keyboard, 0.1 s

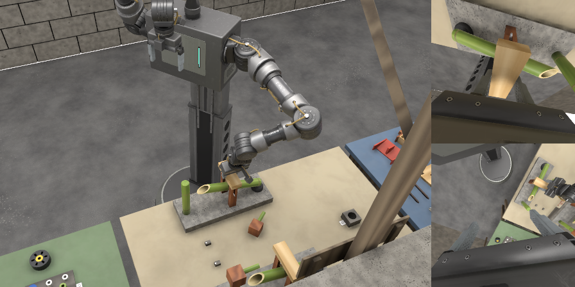R -157 897 1258, 0 100 0, 88 0 -47, 110. L 94 1346 1104, -14 94 33, -92 0 -40, 45. Base. Camera 1551, 2 72 69, 100 -3 0

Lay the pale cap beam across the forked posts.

L> f2 x13
